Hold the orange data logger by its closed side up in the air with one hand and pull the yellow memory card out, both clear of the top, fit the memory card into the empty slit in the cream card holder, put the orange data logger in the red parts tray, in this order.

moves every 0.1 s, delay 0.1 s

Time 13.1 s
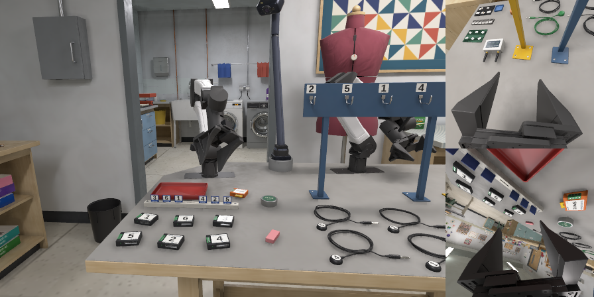C513 R492560449508568427568550554075 L677562483527558423411546504075

hold
L499497498499503499500
R500500500501500499500 L497492495499508498500
R499500500502500498500 L494483489497514495500
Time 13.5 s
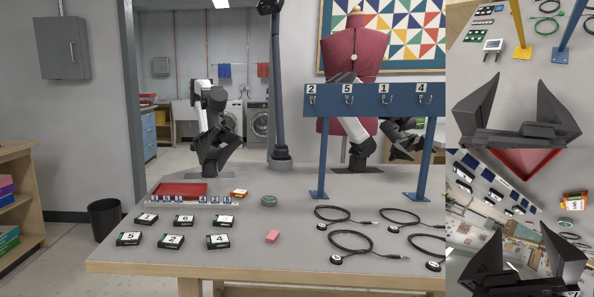C513 R492560449508568427568550554075 L677562483526558423411546504075

L491470483496521492500
R499500499504501496500 L489458478494526489500
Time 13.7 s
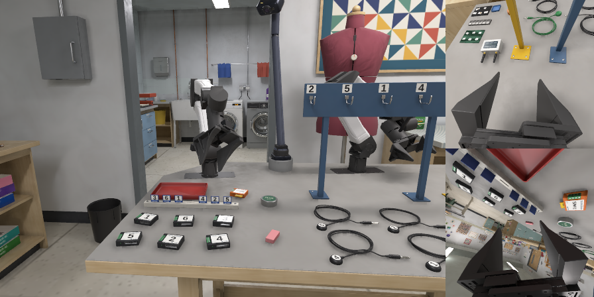C513 R492560449508568427568549554075 L676562482522558422411545508075

R498499499504501496500 L486452476492528488500
R498498499505501494500 L484454478491529489500
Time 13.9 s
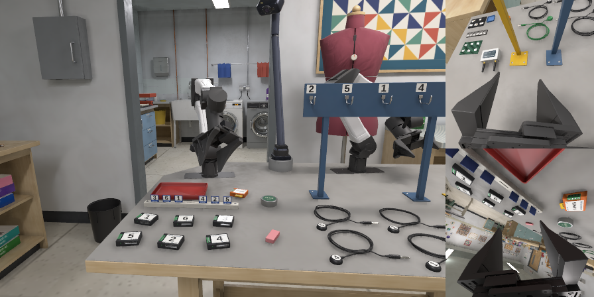C513 R491561449508570429569547554075 L675555478514556418417551521075

R498495499506501493500 L483460480490529490500
R498494498506500492500 L483470483490529490500
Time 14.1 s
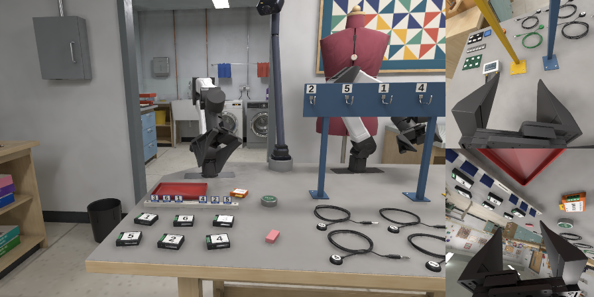C513 R490561449509571430571545554075 L673550475505553416422555530075

R498495498507500491500 L485479486489530490500
R499496499508499490500 L486489489489530489500
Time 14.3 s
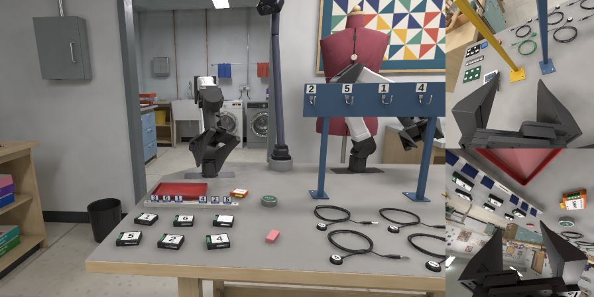C513 R490561449509572432573542554075 L672548473498551414427558536075

R499497500509499490500 L488497491489530488500
R500497500509498490500 L489504493489530486500
